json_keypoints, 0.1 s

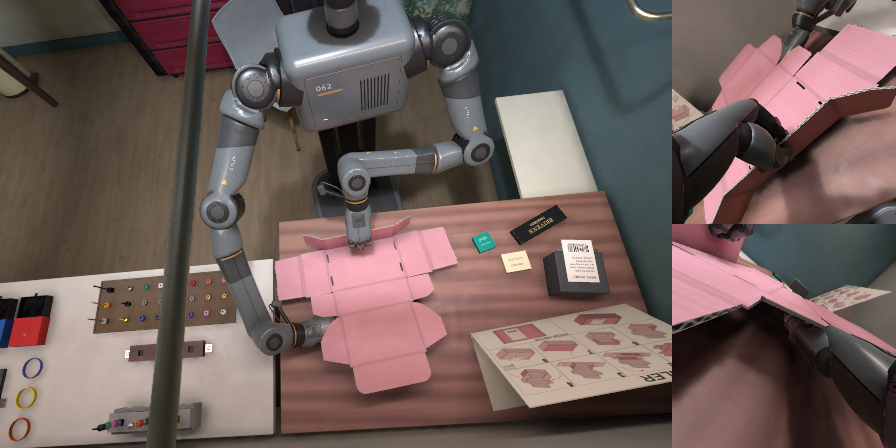R 588 -188 772, 1 30 -96, 7 95 30, 27, tips 58 103 74, 33 140 100, 6 153 101, -22 144 97. L 370 -71 858, -5 0 -100, -99 12 5, 0, tips 17 -38 123, 24 -52 123, 6 -51 124, -13 -49 121. Base. Camera 692 -101 1858, -35 -2 -94, 22 97 -10
{"right": {"points": [586.9, -223.9, 886.6, 586.6, -210.8, 765.0, 589.7, -166.1, 778.9], "thumb": [58.0, 102.9, 74.0], "index": [32.9, 139.7, 100.5], "middle": [5.6, 152.9, 101.4], "ring": [-21.8, 143.9, 96.6]}, "left": {"points": [376.0, -71.7, 978.0, 360.5, -69.9, 858.6, 380.3, -72.3, 857.7], "thumb": [17.1, -37.8, 123.1], "index": [24.0, -52.2, 123.2], "middle": [5.6, -51.1, 123.8], "ring": [-12.7, -48.9, 120.8]}, "base": [0.0, 0.0, 0.000]}

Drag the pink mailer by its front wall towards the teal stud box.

{"right": {"points": [589.1, -223.2, 888.0, 589.1, -211.2, 766.3, 592.2, -166.3, 779.8], "thumb": [58.5, 103.0, 74.2], "index": [33.8, 142.5, 96.7], "ring": [-21.8, 144.4, 97.1]}, "left": {"points": [373.8, -71.8, 971.5, 359.2, -69.8, 852.0, 379.1, -72.0, 851.2], "thumb": [20.1, -63.5, 111.9], "index": [23.0, -39.2, 117.6], "middle": [5.6, -43.2, 119.4], "ring": [-12.8, -46.6, 119.8]}, "base": [-0.2, 0.0, 0.000]}
